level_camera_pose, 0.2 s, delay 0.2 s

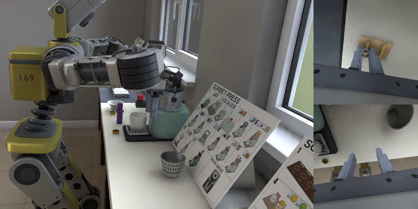R 4 315 915, 0 100 0, 29 0 -96, 46. L 34 474 1556, 0 100 0, 24 0 -97, 15. Base. Camera 497, 2 30 95, 100 -8 0
R501579479500600500529500404046 L509618639500600500524500403015 B500500500

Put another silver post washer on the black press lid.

R494584490500600500529500404046 L505607631500600500524500403010
